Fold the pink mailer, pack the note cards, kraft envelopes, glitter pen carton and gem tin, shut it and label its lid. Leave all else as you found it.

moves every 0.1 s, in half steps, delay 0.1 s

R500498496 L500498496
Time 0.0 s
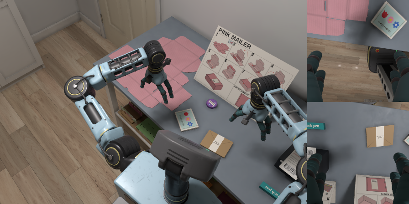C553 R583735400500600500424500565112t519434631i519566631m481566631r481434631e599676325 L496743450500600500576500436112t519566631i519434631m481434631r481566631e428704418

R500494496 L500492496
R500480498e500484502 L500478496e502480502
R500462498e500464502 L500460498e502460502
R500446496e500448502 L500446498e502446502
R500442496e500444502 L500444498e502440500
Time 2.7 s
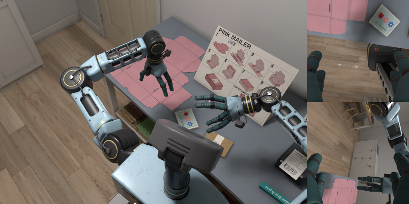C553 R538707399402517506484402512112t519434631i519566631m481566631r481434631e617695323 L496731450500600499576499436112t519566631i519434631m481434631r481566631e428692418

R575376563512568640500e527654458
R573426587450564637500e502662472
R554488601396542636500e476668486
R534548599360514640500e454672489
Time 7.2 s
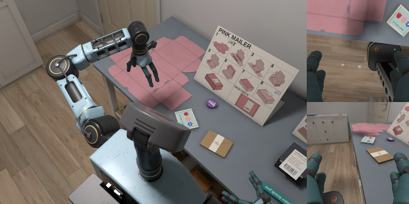C553 R568762353446521581583501556112t519434631i519566631m481566631r481434631e537763264 L480731465500600500575500434112t519566631i519434631m481434631r481566631e411692435

B496558492
L498500500 B496561492
B496563491
B496565491
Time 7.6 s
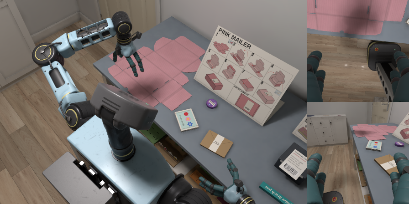C553 R546762368448521583585501553112t519434631i519566631m481566631r481434631e510763282 L461731483500600499573500432112t519566631i519434631m481434631r481566631e389692457

B496567491
B496568491
B496569490
B496569490
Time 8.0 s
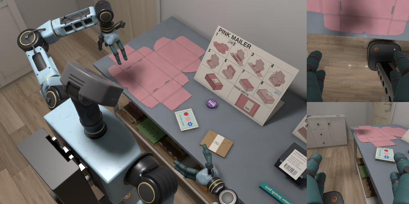C553 R526762383450521584586501551112t519434631i519566631m481566631r481434631e491763295 L444731499500600499571500430112t519566631i519434631m481434631r481566631e374692473

B496569491
B496567491
B496565491
B496563491
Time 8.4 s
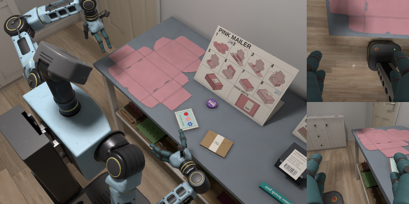C553 R504762401452521585587500549112t519434631i519566631m481566631r481434631e466763314 L425731520500600499569499428112t519566631i519434631m481434631r481566631e355692495

B496560492
B497557492
B497553493
B497549493
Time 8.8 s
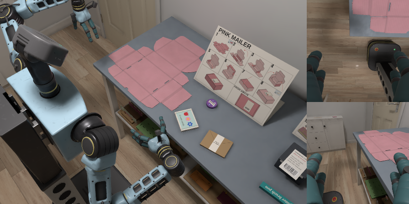C553 R482762419455521587589500546112t519434631i519566631m481566631r481434631e440763335 L407731540500600499567499426112t519566631i519434631m481434631r481566631e335692520

B497544494
B498539495
B498534495
B498529496
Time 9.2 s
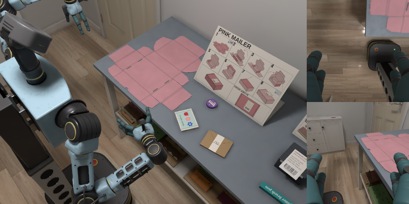C553 R470762429456521588590500545112t519434631i519566631m481566631r481434631e429763344 L397731552500600499566499425112t519566631i519434631m481434631r481566631e326692530

B498523497
B499517498
B499510498
B500504499
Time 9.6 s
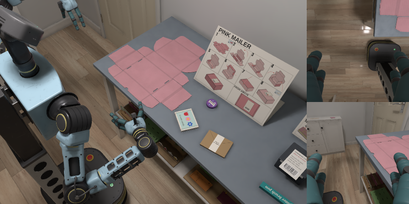C553 R463762436457521588590500544112t519434631i519566631m481566631r481434631e421763351 L391731559500600499565499424112t519566631i519434631m481434631r481566631e320692538

hold
hold
hold
hold
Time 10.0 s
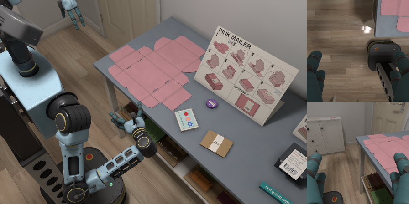C553 R463762436457521588590501543112t519434631i519566631m481566631r481434631e420763352 L391731559500600500565500424112t519566631i519434631m481434631r481566631e319692539

hold
L500498500502504500500
L508494508506512502500
L516488518512524504500
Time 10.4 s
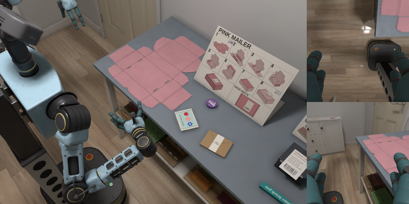C553 R463762436457521588590501543112t519434631i519566631m481566631r481434631e420763352 L391731560500600500564500423112t519566631i519434631m481434631r481566631e320692539

L529484532518542508500e538476511
L545478541526560512500e554472515
L567476547530580518500e574472519
L593474546534598523500e594474522
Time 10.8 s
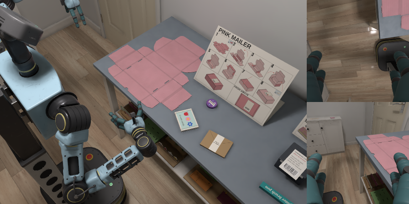C553 R463762436457521588590500543112t519434631i519566631m481566631r481434631e420763352 L396729566496599511543511411112t519566631i519434631m481434631r481566631e327687541

L619478540534614529500e614482522
L648488524531628533500e632494520
L672502505527640538500e644512514
L690522479521648540500e656532507
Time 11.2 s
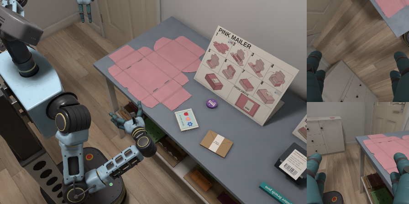C553 R463762436457521588590501543112t519434631i519566631m481566631r481434631e420763352 L412726572493595529489528405112t519566631i519434631m481434631r481566631e341685544

L699542453515654542500e660556497
L699564427511654540500e658578485
L688584405505650538500e646598472
L672600389499644536500e635612458
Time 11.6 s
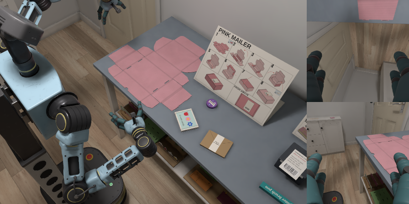C553 R463762436457521588590501543112t519434631i519566631m481566631r481434631e420763352 L444731568501591541417524449112t519566631i519434631m481434631r481566631e367691544

L648610378495634532500e617620446
L624614374492624528500e599618438
L598614378488610522500e581610433
L574608385486596518500e563600433
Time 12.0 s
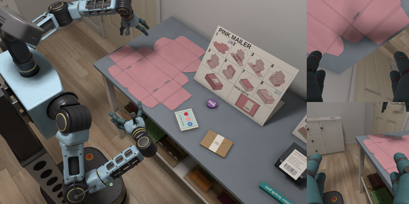C553 R463762436457521588590501543112t519434631i519566631m481566631r481434631e420763352 L470747549512594533403505523112t519566631i519434631m481434631r481566631e388709536

L554596397486580514500e547586437
L535580415488564512500e535568445
L523560434490546508500e525550456
L511538458494528504500e514532472
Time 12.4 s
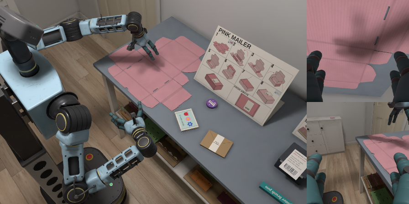C553 R463762436457521588590501543112t519434631i519566631m481566631r481434631e420763352 L481764532515597519424499565112t519566631i519434631m481434631r481566631e397723526

hold
hold
L498502498500502500500
hold
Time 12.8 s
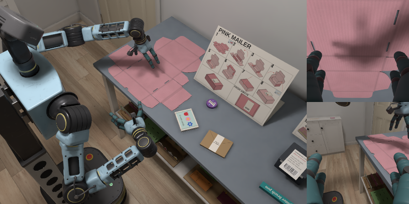C553 R463762436457521588590501543112t519434631i519566631m481566631r481434631e420763352 L483769527515598514433500574112t519566631i519434631m481434631r481566631e399727523

hold
L498504500
L502530506
L508560510
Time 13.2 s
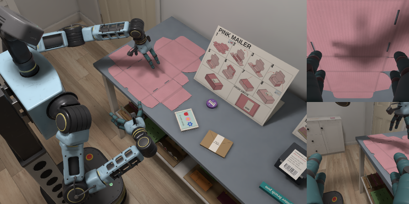C553 R463762436457521588590501543112t519434631i519566631m481566631r481434631e420763352 L483769527515598514433500574112t519566631i519434631m481434631r481566631e399727523

L512582514
L514590514
L508584512
L504572506
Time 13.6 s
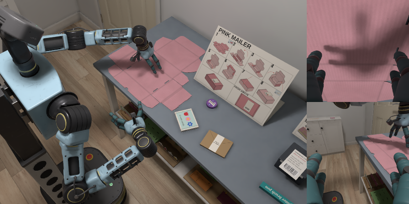C553 R463762436457521588590501543112t519434631i519566631m481566631r481434631e420763352 L485782529515598514433500574112t519566631i519434631m481434631r481566631e400730520

L500554504
L498538502
L498522500
hold
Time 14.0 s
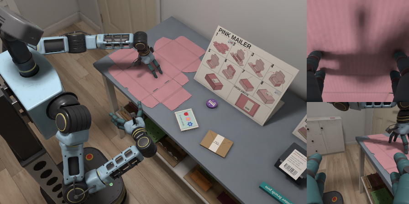C553 R463762436457521588590500543112t519434631i519566631m481566631r481434631e420763352 L486790529516598514433500574112t518567631i519433631m481434631r481566631e401733517

hold
hold
hold
R476514514502498500500 Lt501498501
R452528523504496502500 L496514500
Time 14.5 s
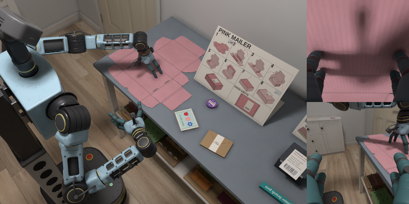C553 R463762436457521588590500543112t519434631i519566631m481566631r481434631e420763352 L486790529516598513433500574112t518567631i519434631m481434631r481566631e401733516

R431538533506496504500 L484514490498500504500i500501501
R425540535506496504500 L470514478496500506500t501497501
R423542535506496504500 L451514459492500510500
R421542535506494502500 L435512445492500510500
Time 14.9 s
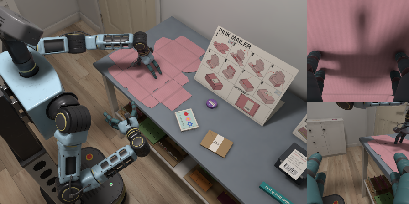C553 R454768440456517588589501545112t519434631i519566631m481566631r481434631e413763353 L484790528514598512433500574112t517568630i519431630m481434631r481566631e400734517

R419542535506494502500 L419512433490500512500t502495502i500505502
R419542535506494502500 L411512425490500512500i500506502
R421542535506494504500 L411512425488500512500t503495502i500507502
R421544535 L419510429488500512500t503494503i500508503e454532517
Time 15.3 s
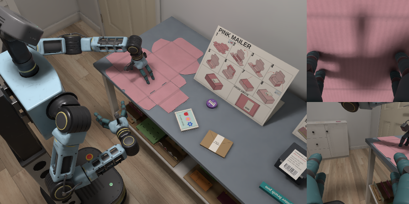C553 R441774446453513587588500548112t519434631i519566631m481566631r481434631e404761355 L474791518509599508433500575112t518568630i519430630m481434631r481566631e393740521

R421542535504494502500 L433510441488500512500i500508503
R423542535506494502500 L447510455490500512500
R423542535506494504500 L464510471t501494502i500507503
R423544535506494504500 L478510484494500506500t501494502
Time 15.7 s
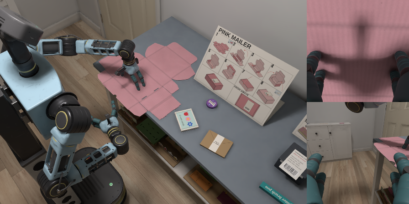C553 R428781452450509586586500550112t519434631i519566631m481566631r481434631e398760357 L463791508502600502433500575112t519567631i519433630m481434631r481566631e387744523

R421544535506494504500e470496524
R423546535 Lt500495501i500507502
R429552533506496502500
R437560531506494502500
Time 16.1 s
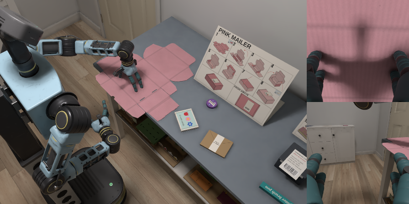C553 R415790459447504585585500553112t519434631i519566631m481566631r481434631e393759362 L460791507500600500434500575112t519566631i519434631m481433631r481566631e386744523

R460572527506494502500 Lm500502501
R480576520504494502500 Lt500496502i500506503
R494558512502496502500
R500532506 Lt499496502r500499501
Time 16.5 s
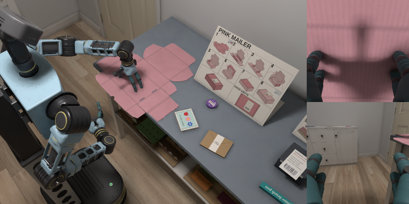C553 R408800462445501583583500555112t519434631i519566631m481566631r481434631e394762366 L460791507500600500434500575112t519565631i519434631m481433631r481567631e386744523

R500514502500500500500 Lm500502501
Li500506502
hold
Lt499497501r500498500
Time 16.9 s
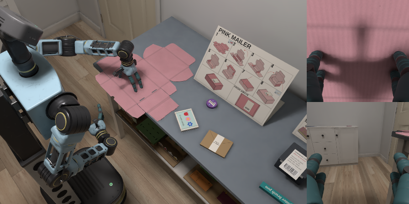C553 R408804463444500583583500556112t519434631i519566631m481566631r481434631e396764368 L460791506500600500433500575112t519565631i519434632m481433631r481567631e386744523

L498502502m500503500
L504484506i500505501
L514476516
L528478526500502500500t500498501m500501501
L533490533t501502499i500497499m500498500r500501500
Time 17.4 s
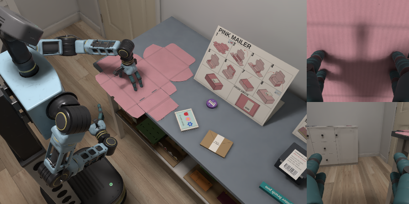C553 R408804463444500583583500556112t519434631i519566631m481566631r481434631e396764368 L462789508500600499433500575108t518563632i519439633m481436631r481565631e388742523

L535504533t501503499i500495499
L528516526502502498500
L518522516i500497499
L506522508
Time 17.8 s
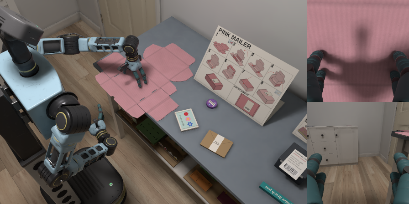C553 R408804463444500583583500556112t519434631i519566631m481566631r481434631e396764368 L467789513499600499434500575112t519565631i519435632m481434631r481566631e391740522

L502516502
L490514492
L474514478t499500500
L457512463500498500500
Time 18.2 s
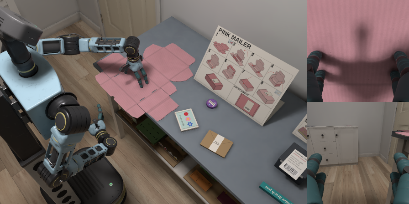C553 R408804463444500583583500556112t519434631i519566631m481566631r481434631e396764368 L468791513500600500435500576112t519566631i519434631m481434631r481567631e392740522

L445510455
R498498500 L451510459498496502500r500498500
L464510473r500498501
Lt501498501i500502501m500502501
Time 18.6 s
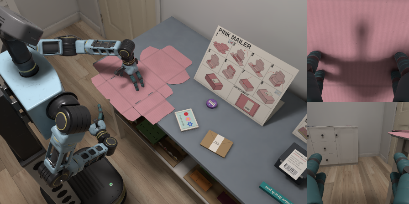C553 R408804463444500583583500556112t519434631i519566631m481566631r481434631e396764368 L461791508501600501434500575112t518567631i519433631m481433631r481567631e386744523

Lr500498501
Lt502497501r500497501
L494510496i500503501
R502500502 L494510496500500500500m500503501
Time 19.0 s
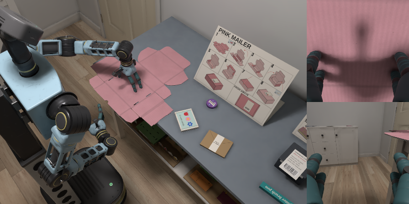C553 R408804463444500583583500556112t519434631i519566631m481566631r481434631e396764368 L459791506500600500433500575112t518567631i519433631m481433631r481567631e385745524

R518500514
R534500531500502500500 Lt501497501
R547500541 Li500504501m500503501
R549498545500504500500 Li500504502r500497502
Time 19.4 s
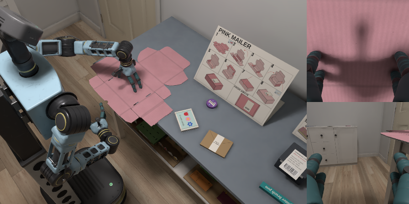C553 R411804466445500583583500555112t519434631i519566631m481566631r481434631e398765370 L459791506500600500433500575112t519567631i519433630m481433631r481567631e385745524

R536488531 Lm500504502r500496502
R518476514
R504468502498502498500 Lt501496502i500505502
R500464498494500496500 L496510498
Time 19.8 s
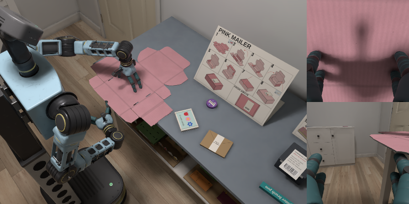C553 R417802471446500584584500554112t519434631i519566631m481566631r481434631e402768374 L459791506501600500433500575112t519567631i519433631m481433631r481567631e385745524

R500464498494500496500
R502462500494500496500e486492490 Lm500505502r500495502
R504462502492500496500 Li500505502
R506462504492500496500 Lt500496501m500505501
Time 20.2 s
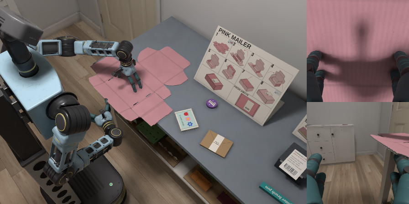C553 R417796471446505584584501554112t519434631i519566631m481566631r481434631e399767371 L459791506500600500433500575112t519567631i519433631m481434631r481567631e385745524

R508460506488500500500
R510458508486500504500
R512458512484500506500 Lt500495502i500506502
R516458514484500506500
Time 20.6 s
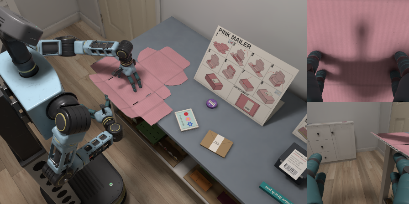C553 R418790471446511583584507554112t519434631i519565631m481566631r481434631e399766370 L459790506500600500433500575112t519567630i519433631m481436631r481566631e386745524

R518460516484498508500 Lm500502501
R518464516486498508500i500502499 Lm500501501r500495501
R520466518486498512500i500503499 Lt500494502
R522466520486500516500i500505498 Li500507502
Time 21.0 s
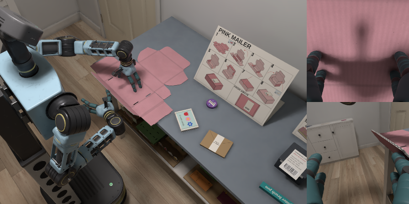C553 R421785474445516582583516553112t519434631i519563632m481566631r481434631e402768371 L459790506500600500433500575112t519567631i519433631m481435631r481566631e386745524

R526464522478500526500 Lr500496501
R528460524471500534500i500507498 Lt500495502
R532460527467500537500i500508497e533520549 Lm500501500
R534462529465500541500 Li500506502
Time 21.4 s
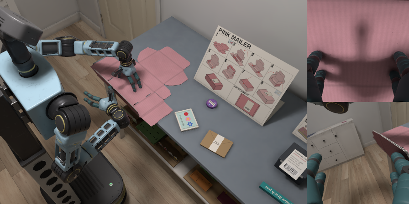C553 R425779477442518579579536550112t519434631i519562633m481566631r481434631e406770375 L459791506500600500433500575112t518566631i519435631m481435631r481565631e385745524

R536466529463500541500i500509496
R538470531463500543500 Li500505503r500497502
R537476533463500543500i500510496 Lm500501501
R539480533463502543500
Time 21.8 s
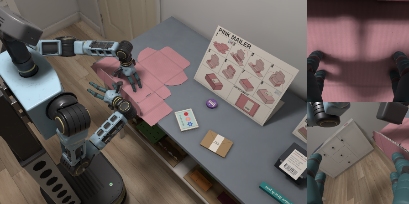C553 R430773482437520575567563540112t519434631i519563632m481566631r481434631e412773384 L459791506500600500433500575112t518566631i519435631m481434631r481565631e385745524

R541486535463502543500i500510495 Li500505502r500497501
R541490535463502543500i500510495 Lr500498501
R541496535461500541500i500511495 Lt500496502
R540498531463500539500 Lt500497502i500504501
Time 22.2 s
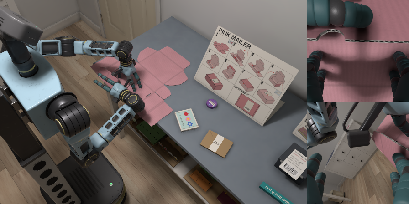C553 R436771487432519571549584525112t519434631i519564631m481566631r481434631e420775393 L459791506501600500433500575112t518565631i519435632m481434631r481565631e385745524

R530500522474502528500
R516502512486502516500i500512495 Lm500501500
R508502508i500514494 Lm500500499
Ri500516493 Lt501496501i500503501
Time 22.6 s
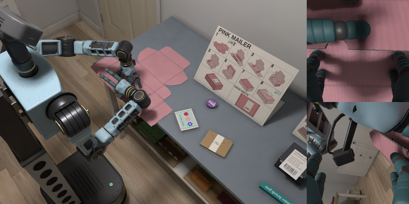C553 R440770490429518568535593512111t519434631i519561633m481566631r481434631e426774399 L459791506500600500433500575112t518566632i519435632m481435632r481566632e385745524

Ri500517492 Lm500499500
Ri500518492 Lr500498500
Ri500519491 Li500503501
Ri500520491 Lt500497501
R502480498t500512500i500496498m500488500r500512500e496498506 Li500503501
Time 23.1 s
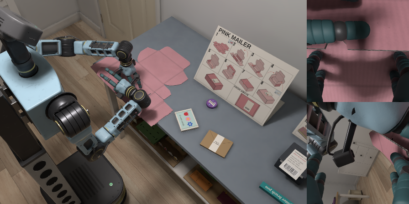C553 R440770490429518568534593511111t519434631i519561633m481566631r481434631e426774400 L459791506500600500433500575112t519566632i519435631m481434631r481565631e385745524

R504438488i500493498e502498506
R522414470502502498500t500511500i500492499m500489500r500511500e532500491 Li500502501
R553416453500502498500t500510499i500490499m500490499r500510499e554500483 Lr500499501
R583444441496506500500t500511500i500489500m500489500r500511500e568498475 L498504498
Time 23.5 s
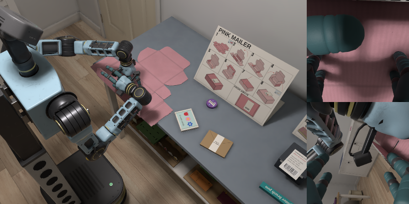C553 R444759487430518569535593510088t519448631i519553631m481552631r481447631e430774399 L459791506500600500433500575112t519565631i519434631m481434631r481565631e385745524

R607474436492512502500t500511500i500489500m500489500r500511500e579496457 L498494498t501498500
R619494436488518504500t500512500i500489500m500488500r500511500e575492451 L498486498t500495500i500505500m500505500r500495500
R625506434486522506500t500511500i500489500m500489500r500511500 L498482498
R625508434484524506500t500505500i500490500m500490500r500510500 L496480496500486500500t500496500
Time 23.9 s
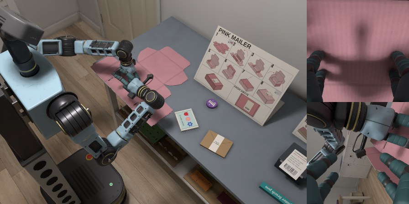C553 R463757477436522574534594501061t519463631i519540631m481539631r481460631e442773392 L459789506500600500433500575107t519561632i519438632m481437632r481562632e385744524

R625510434484524504500t500504500i500495500m500495500r500504500e569478449 L496482496500464500500t500496499i500503499m500504499r500496499
R625512434482524504500t500501500i500499500m500499500e571474449 L496484494500442500500i500504500m500504500r500496500
R627514434482524504500t500507499i500492499m500492499r500508499 L494488492500428500500t500496501i500508502m500508502r500492502
R629514438484524504500t500501500i500499500m500499500r500501500 L494490490500424500500t500482502i500527502m500527502r500473502
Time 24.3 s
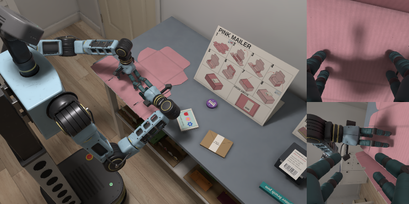C553 R481759468444527579531595490053t519466631i519535631m481535631r481465631e450771387 L459787506500600500419500559099t519557631i519442631m481441631r481558631e386745523

R629514442484524504500t500506499i500490498m500490498r500510498 L492492488500422500500t500501500i500500499m500501499r500500499
R622518470482524504500t500498500i500501500m500502500r500499500 L492496488500422500500t500505499i500494498r500506498e500508492
R612524516482524504500i500502500r500498500 L492498486500422500500m500488498e500502500
R597530562482526504500 L492502488500422500500t500503499e498502500
